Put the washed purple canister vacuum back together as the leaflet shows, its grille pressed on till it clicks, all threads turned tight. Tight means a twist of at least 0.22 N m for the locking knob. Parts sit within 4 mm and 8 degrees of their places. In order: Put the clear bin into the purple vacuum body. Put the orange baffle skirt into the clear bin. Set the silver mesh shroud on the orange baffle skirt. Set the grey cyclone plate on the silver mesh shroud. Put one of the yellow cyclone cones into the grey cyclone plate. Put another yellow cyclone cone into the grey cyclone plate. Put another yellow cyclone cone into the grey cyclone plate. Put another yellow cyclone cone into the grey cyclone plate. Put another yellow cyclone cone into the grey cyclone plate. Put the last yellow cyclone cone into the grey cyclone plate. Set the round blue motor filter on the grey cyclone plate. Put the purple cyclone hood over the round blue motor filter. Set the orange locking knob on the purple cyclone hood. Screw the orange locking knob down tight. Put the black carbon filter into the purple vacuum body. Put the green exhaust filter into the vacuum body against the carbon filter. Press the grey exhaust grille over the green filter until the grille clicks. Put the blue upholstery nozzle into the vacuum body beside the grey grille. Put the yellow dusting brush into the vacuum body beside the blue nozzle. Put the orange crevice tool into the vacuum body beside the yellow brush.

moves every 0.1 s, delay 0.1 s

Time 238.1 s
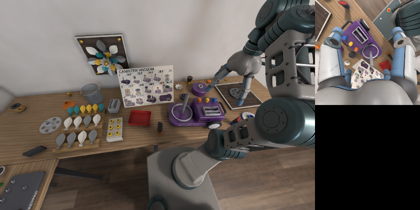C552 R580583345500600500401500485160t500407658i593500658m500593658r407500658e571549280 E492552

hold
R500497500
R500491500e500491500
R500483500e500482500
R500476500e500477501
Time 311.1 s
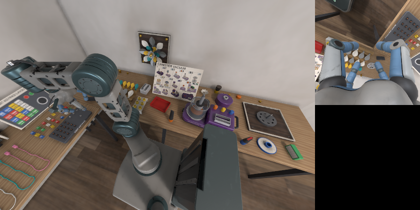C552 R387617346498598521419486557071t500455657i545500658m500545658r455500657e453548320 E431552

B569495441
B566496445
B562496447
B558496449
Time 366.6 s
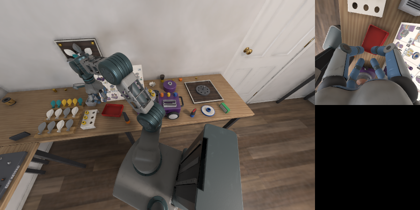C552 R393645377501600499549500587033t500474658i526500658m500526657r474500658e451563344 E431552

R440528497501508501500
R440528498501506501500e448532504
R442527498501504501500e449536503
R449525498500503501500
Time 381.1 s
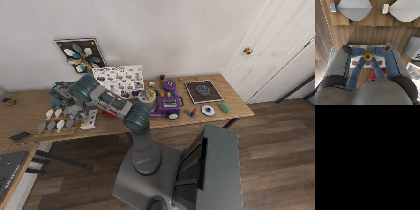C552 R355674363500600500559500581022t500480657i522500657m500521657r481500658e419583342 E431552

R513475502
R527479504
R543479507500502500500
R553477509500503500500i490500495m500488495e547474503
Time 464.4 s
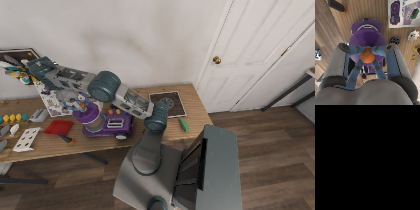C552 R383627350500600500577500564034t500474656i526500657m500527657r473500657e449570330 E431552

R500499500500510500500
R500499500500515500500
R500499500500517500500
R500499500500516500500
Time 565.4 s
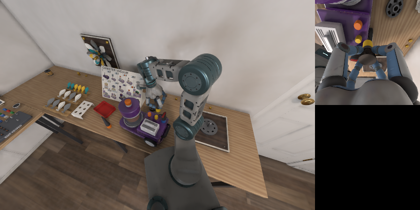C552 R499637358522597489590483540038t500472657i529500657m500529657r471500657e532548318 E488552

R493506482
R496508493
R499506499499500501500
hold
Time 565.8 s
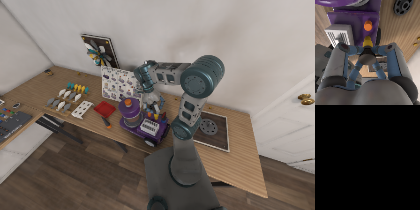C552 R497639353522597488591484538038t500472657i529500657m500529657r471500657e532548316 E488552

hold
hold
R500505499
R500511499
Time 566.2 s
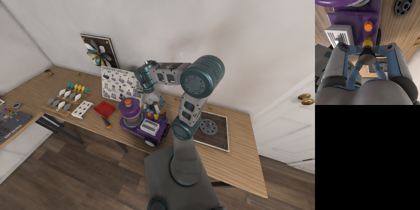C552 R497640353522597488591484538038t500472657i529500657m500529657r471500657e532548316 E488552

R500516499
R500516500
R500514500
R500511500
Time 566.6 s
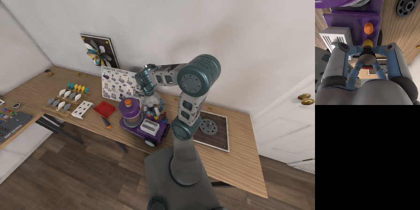C552 R497647353522597488591484538038t500472657i529500657m500529657r471500657e529548318 E488552

R500506500i482499492r518499492
Ri482499492r518499492
Ri482499492r518499493
Ri481499492r518499493
Rt500508497i486499495m500488495r513499495
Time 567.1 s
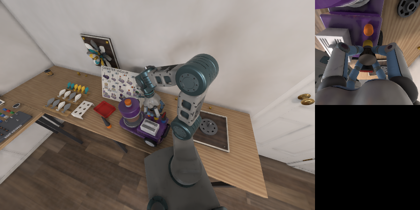C552 R497649353522597488591484538040t500471657i529500657m500530657r471500657e529548319 E488552

R500501500t500503499i495500498m500496498r505500498
Rt500499500i501500500m500501500r499500500
Rt500497500i503500500m500503500r497500500
R500498500t500495500i505500500m500505500r495500500
R500492500t500491500i510500500m500509500r491500500
R499484500i508500500m500507501
R495477500t500496501i505500500r495500500
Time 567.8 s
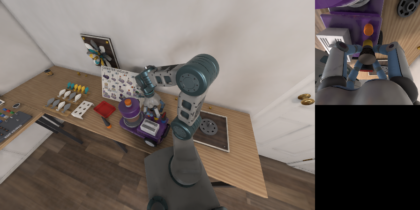C552 R497646353522597488591484538054t500464657i536500657m500536657r464500657e530548318 E488552

R489472500
R476468500
R464465499500501500500
R455463499501503501500
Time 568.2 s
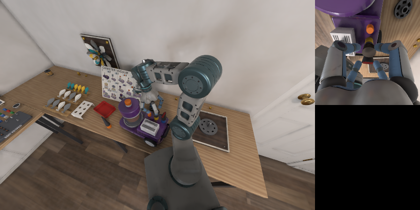C552 R490634353521597488591485538058t500461658i539500657m500539658r461500657e527548317 E488552

R451463499502505502500
R448466499503507505500
R444472499504509507500
R440481499506510508500e467501496
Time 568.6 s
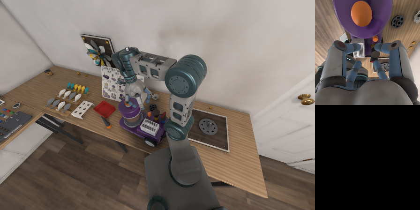C552 R469619352515598490595489530058t500461658i539500657m500539658r461500657e515548316 E488552

R438490498506510508500e466502499
R439501498506510508500
R438510499506510507500
R439519499505510505500
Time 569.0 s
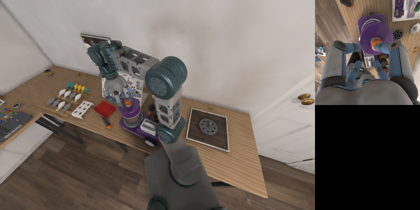C552 R443616352504600497599497515058t500461658i539500657m500539658r461500657e500549316 E488552

R442526499503509503500
R447535500501508502500
R451541500500506501500
R456546500500504501500
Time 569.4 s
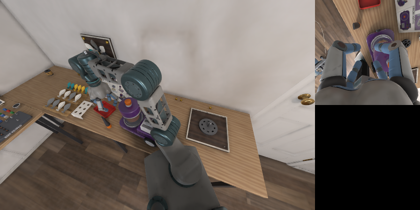C552 R420628351501600500600499503058t500461658i539500657m500539658r461500657e481555319 E488552

R460548499501503501500
R467545499
R474539500
R484529501
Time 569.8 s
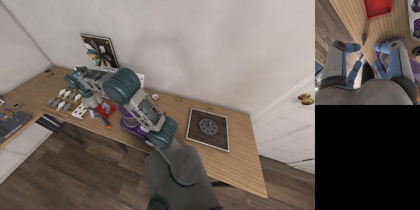C552 R404646351501600500600499499058t500461658i539500657m500539658r461500657e466564322 E488552

R493521501
R499512500
R501505500
hold
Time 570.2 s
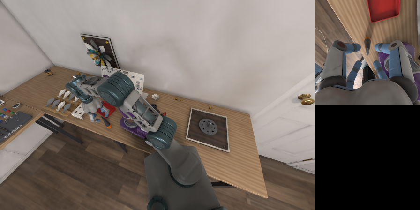C552 R401654351500600500600500499058t500461658i539500657m500539658r461500657e464566322 E488552

hold
hold
R500506500500499500500t500506500i495500500m500494500r505500500
R501513500500497500500
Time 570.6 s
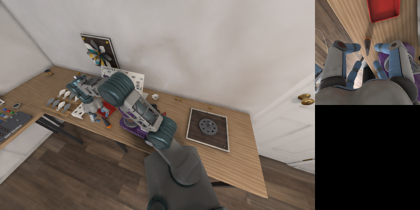C552 R401655351500600500600500500056t500463658i538500657m500538658r461500657e463567322 E488552

R501519500t500506500i495500500m500494500r505500500
R500522500t500501500i498500500m500499500r502500500
R500525500500499500500t500504498i494500498m500494498r506500498
R500526500t500501500i497500500m500498500r503500500
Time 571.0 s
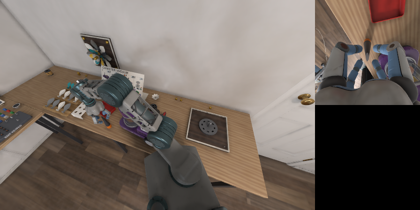C552 R401664351500600500600500503045t500468657i533500657m500533657r467500657e461569324 E488552

R500521500t500505499i494500499m500493498r506500499
R500514500t500508498i489500497m500488496r510500497
R500506500t500498501i501500501m500502501r499500501
hold
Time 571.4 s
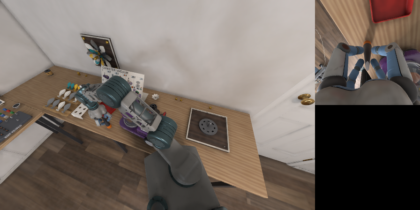C552 R401671351500600500600500503031t500474656i525500656m500524655r474500655e459572324 E488552

Rt500494501
Rt500498500
Rt500506500i495500500m500495500r505500500
Rt500505500r505500500
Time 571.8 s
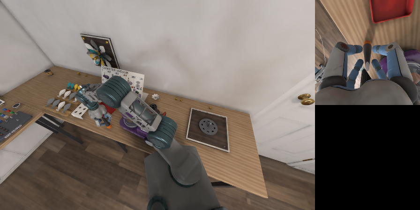C552 R401671351500600500600500503042t500470657i530500658m500530658r470500658e459572324 E488552

Rt500505500m500494500r505500500
Rt500505500i495500500m500494500r505500500
Rt500505500i495500500m500495500r505500500
Rt500505500i495500500m500494500r505500500
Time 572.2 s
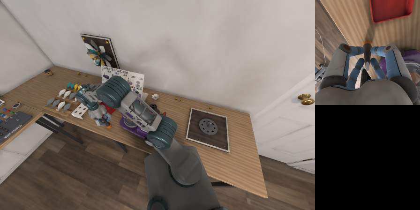C552 R401670351500600500600500503027t500477658i523500658m500523658r476500658e459572324 E488552

Rt500505500i495500500m500494500r505500500
Rt500505500i495500500m500497500r505500500
Rt500501499i498500499m500497499r502500499
Rt500505497i492500496m500490495r509500496
Rt500510495i485500492m500483491r516500492
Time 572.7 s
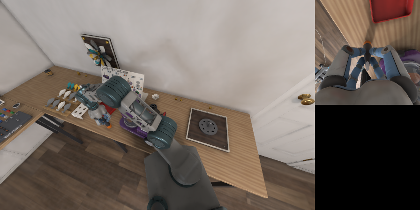C552 R401670351500600500600500503022t500479658i521500658m500521658r479500658e459572324 E488552

Rt500512494i482500490m500480489r519500490
R501499500m500481490
R501492500i483500491
R503483499
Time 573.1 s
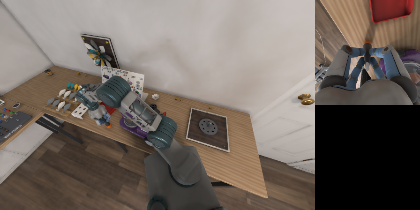C552 R402670351500600500600500503020t500481657i519500657m500519657r480500657e460571324 E488552

R508470496
R514459494
R519448492e530476492
R522443491
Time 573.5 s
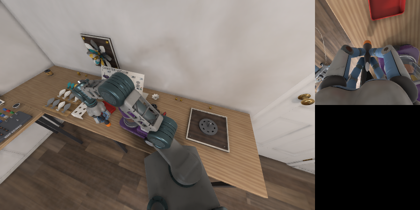C552 R406656349500600500600500503020t500481657i519500657m500519657r480500657e469563321 E488552

R523441492500499500500
R523441491
R526442492499498499500
R529443493499497499500
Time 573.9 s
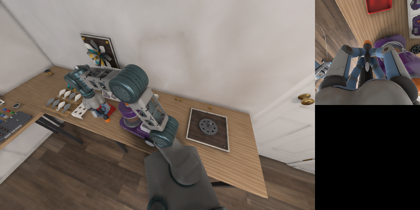C552 R415632346499600501600501504019t500481657i519500657m500519657r480500657e483554316 E488552

R534446493499496499500
R539449493500495499500
R545455496500493499500
R551462498499492499500
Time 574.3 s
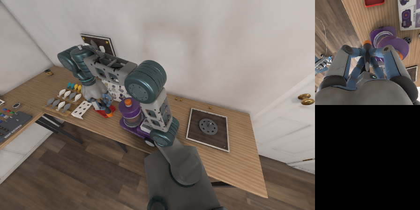C552 R430609343499600501599501511019t500481657i519500657m500519657r480500657e498549311 E488552

R557473502499492499500
R561482507500492499500
R562494513500491499500
R560504518499491499500
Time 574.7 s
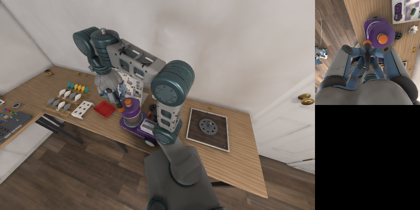C552 R454599344499600501597501523019t500481657i519500657m500519657r480500657e518548307 E488552

R556516522499493499500
R551527524500494499500
R542539523
R533545520
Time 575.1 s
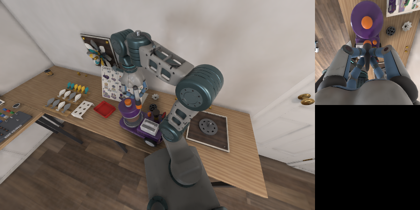C552 R476608353500600500595500532019t500481657i519500657m500519657r480500657e531549305 E488552

R522546514
R512542508500500500500
R505531503
R501521501
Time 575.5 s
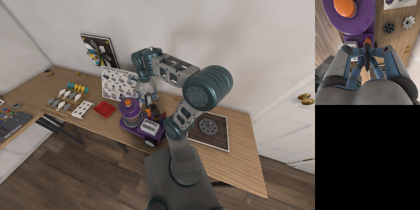C552 R485626359500600500595500533019t500481657i519500657m500519657r480500657e532549306 E488552

R500511500
R500504500
hold
hold
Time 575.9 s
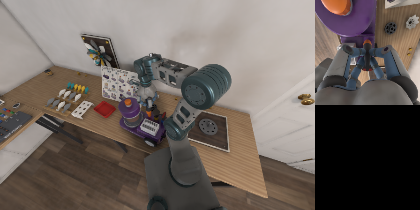C552 R485630359500600500595500533019t500481657i519500657m500519657r480500657e532548306 E488552

R501503500500499500500
R502506499
R502508499
R501510500
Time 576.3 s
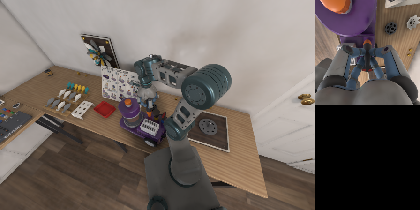C552 R485633359500600500594500533019t500481657i519500657m500519657r480500657e532548307 E488552

R500513500
R500514500
R500512500
R500508500
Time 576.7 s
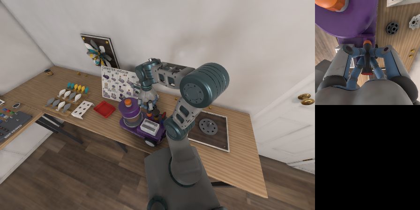C552 R485638359500600500594500533019t500481657i519500657m500519657r480500657e530548308 E488552

R500504500
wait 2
R500500500
Rt500508496i488500494m500486493r514500493
R500501500t500503499i496500498m500495498r505500498
Rt500499500i501500500m500501500r499500500
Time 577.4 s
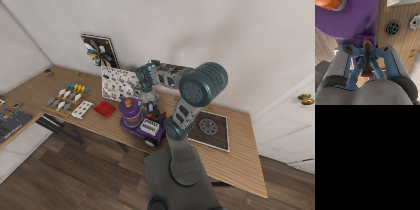C552 R485639359500600500594500533020t500480657i519500657m500519658r480500657e530548308 E488552

Rt500497500i503500500m500503500r497500500
R501499500t500495500i505500500m500505500r495500500
R501493500t500490500i510500500m500511500r490500500
R500485500m500509500r492500500
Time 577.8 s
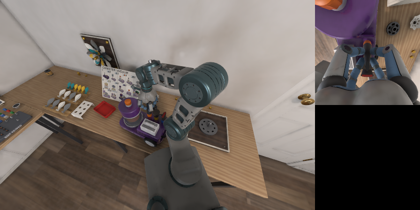C552 R485638359500600500594500533032t500474657i525500657m500525658r474500658e530548308 E488552

R500475500t500495500m500506500
R500468500i502500500
R500473500
R500482500
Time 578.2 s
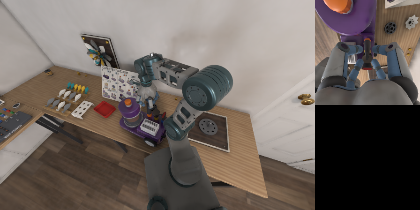C552 R485627359499600500594500533043t500469657i531500657m500531658r469500658e532549305 E488552

R500491500
hold
hold
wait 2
R505497501t500494500i506500500m500506500r494500500
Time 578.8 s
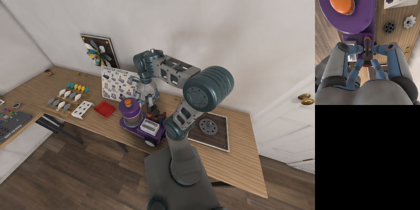C552 R485625358500600500594500533043t500469657i531500657m500531658r469500658e533549305 E488552

R513494502t500482500i518500500m500518500r482500500
R526492504500502500500t500471500i529500500m500529500r471500500
R537491505500506500500t500465500i536500500m500536500r464500500
R548490507500514500500t500463500i539500500m500539499r461500499
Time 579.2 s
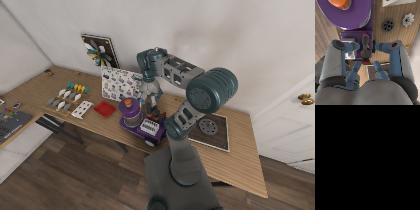C552 R493622360500600500595500532086t500447658i551500658m500551658r449500658e537550301 E488552

R555489507500521500500t500466500i537500500m500537499r463500499
R558490508500524500500i525500499
R558490508500525499500t500490499
R556491508499525499500e508501494
